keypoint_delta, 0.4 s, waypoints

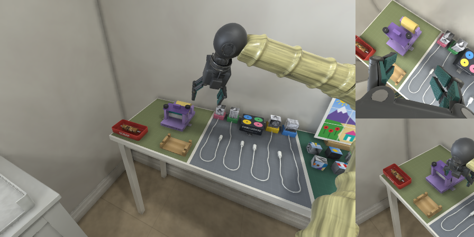R 114 270 557, -12 91 41, 99 15 -6, 90. Base. Head -25 34. Camera 497, 0 56 83, 100 0 0

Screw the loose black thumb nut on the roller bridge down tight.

done
